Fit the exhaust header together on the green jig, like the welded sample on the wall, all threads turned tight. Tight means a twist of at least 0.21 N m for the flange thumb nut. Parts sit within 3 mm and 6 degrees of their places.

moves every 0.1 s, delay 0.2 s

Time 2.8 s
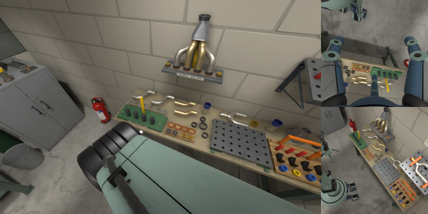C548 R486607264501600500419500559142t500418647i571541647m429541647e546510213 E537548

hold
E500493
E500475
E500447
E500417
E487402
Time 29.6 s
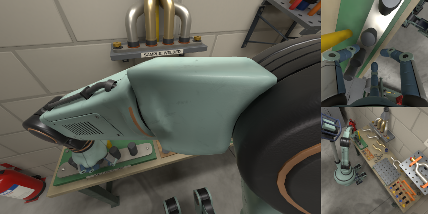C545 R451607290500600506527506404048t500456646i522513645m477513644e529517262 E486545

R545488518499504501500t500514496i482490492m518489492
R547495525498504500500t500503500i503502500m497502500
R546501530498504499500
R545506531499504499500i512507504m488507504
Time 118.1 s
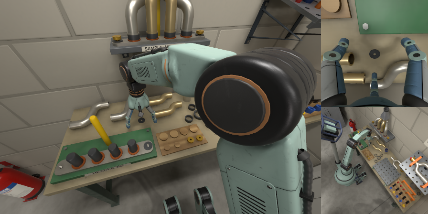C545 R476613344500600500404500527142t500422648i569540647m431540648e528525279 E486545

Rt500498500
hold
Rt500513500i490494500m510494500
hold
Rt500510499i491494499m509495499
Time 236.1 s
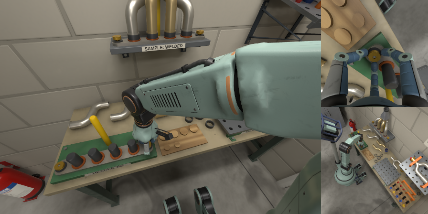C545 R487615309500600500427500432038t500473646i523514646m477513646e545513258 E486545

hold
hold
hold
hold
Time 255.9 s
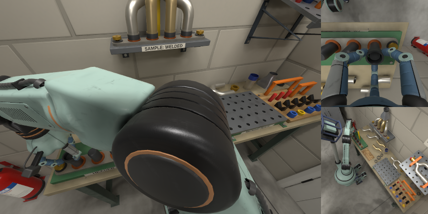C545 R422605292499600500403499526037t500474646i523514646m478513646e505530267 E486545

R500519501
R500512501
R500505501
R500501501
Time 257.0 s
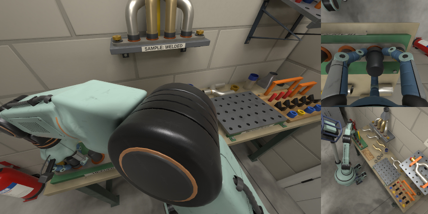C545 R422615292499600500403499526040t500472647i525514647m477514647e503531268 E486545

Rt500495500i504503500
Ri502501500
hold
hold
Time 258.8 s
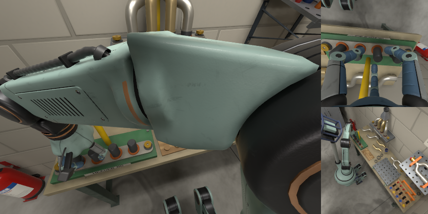C545 R450596290499600504401498514053t500466647i530518647m470517647e534515260 E486545

R547502525501495498500
R546502529501495499500
R545502531500496499500
R543502532500496498500
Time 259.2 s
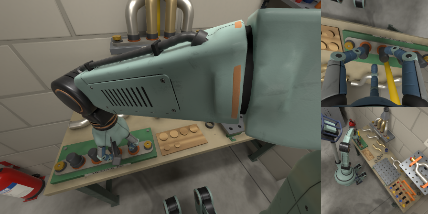C545 R472597300500600505400499505053t500466647i530518647m470517647e547512256 E486545

R542502533501496498500
R542502533501496498500
R543503532501496498500
R543503534501496498500
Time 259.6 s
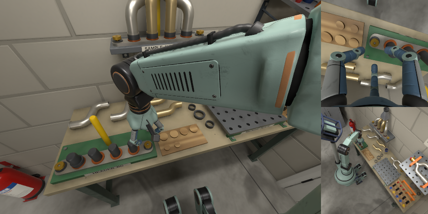C545 R491598313500600505400500499053t500466647i530518647m470517647e551511252 E486545

R542504535501496498500
R541506535502496498500
R540507536502496498500
R539509538501496498500
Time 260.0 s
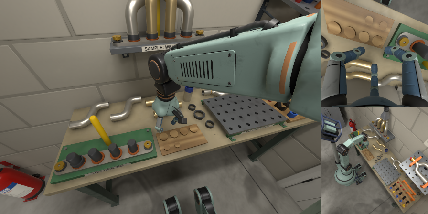C545 R510599328502600506400502492053t500466647i530518647m470517647e549511252 E486545

R536512539501496498500
R535514540501496498500
R534516542501496499500
R531518542501495499500
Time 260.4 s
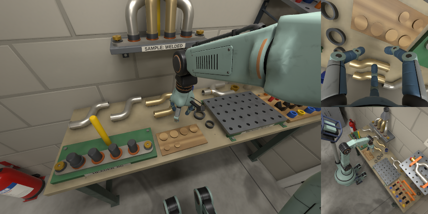C545 R526604344503600507401504486053t500466647i530518647m470517647e546514262 E486545

R529519542500495499500
R528520542500496498500
R525519538501496498500
R518515529501497499500
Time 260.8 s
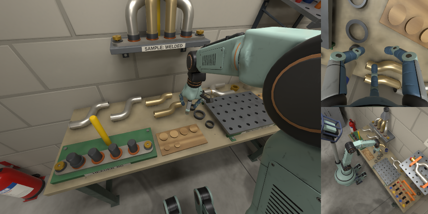C545 R540611362503600506402505479053t500466647i530518647m470517647e546521278 E486545

R511509518
R505505509501499500500
hold
hold
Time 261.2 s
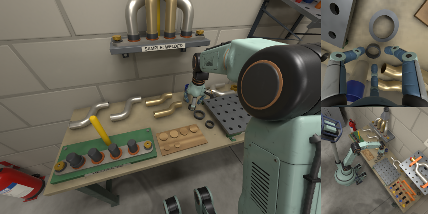C545 R547617372504600507403506475053t500466647i530518647m470517647e547526286 E486545

R500500500
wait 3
R500506500
R499512500
R499515500
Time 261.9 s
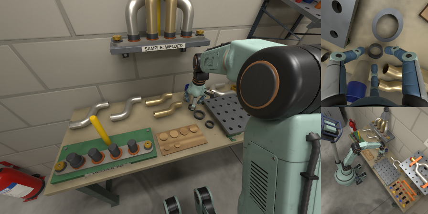C545 R547617373504600508403506475053t500466647i530518647m470517647e547526286 E486545

R500514500
R500509500
hold
hold
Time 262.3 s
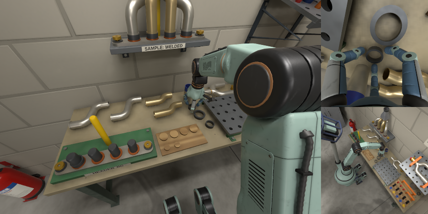C545 R547623373504600508403506475053t500466647i530517646m470517647e547527288 E486545

Rt500505500i496498501m505498500
hold
Rt500505500i496498500m505497500
Rt500505500i496497500m504497500
Rt500502500i496498500m504497500
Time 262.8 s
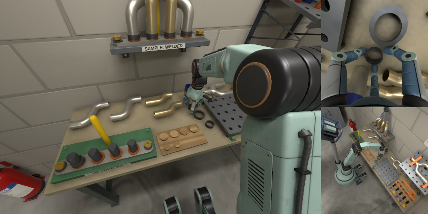C545 R547623373504600507403506475045t500470647i527516647m474515647e547527288 E486545

Rt500499500m500499500
Rt500504498i497498499m504497498
Rt500511496i490494496m512493495
Rt500517494i483490493m520489491
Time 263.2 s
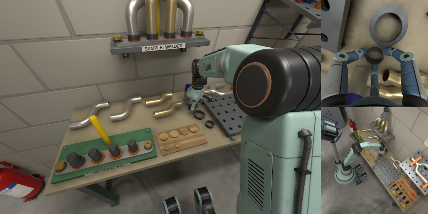C545 R547623373504600507403506475042t500471647i525515646m475514647e547527288 E486545

Rt500518494i481489492m521488490
hold
hold
Ri482488492
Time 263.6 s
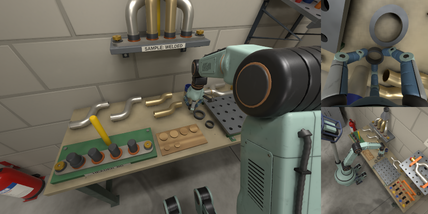C545 R547623373504600507403506475038t500474646i524514645m477514646e547527288 E486545

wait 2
R500495500
R498488499
R490477492500502500500
R480469483501503500500t500513494i485490493m517490492
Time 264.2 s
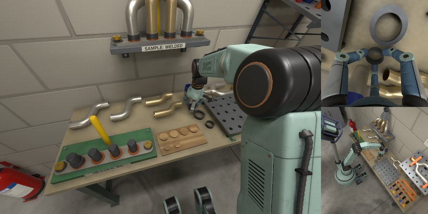C545 R547621372504600508403506475038t500474646i524514646m477514646e547526287 E486545

R472466475501503500500t500515494i483489492m519489491
R467469471501504500500t500516493i482488491m520488490
R464474469501505500500
R463477468500505500500
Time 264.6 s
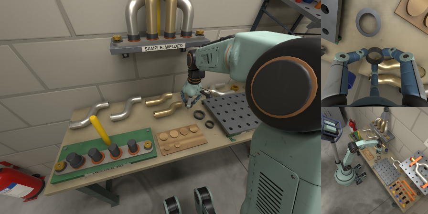C545 R536607363505599509402507480038t500474646i524514646m477514646e545519275 E486545

R461481466500504501500
R461485464500504501500
R461489463499504501500
R461493463499504501500
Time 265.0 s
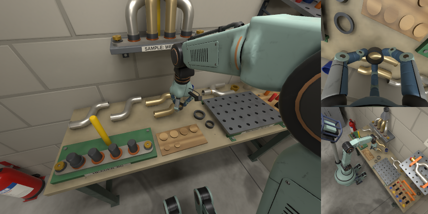C545 R519599348506599510401507487038t500474646i524514646m477514646e545514263 E486545

R460496463500504500500
R460497462499504500500
R461498462499504501500
R460499463499503501500
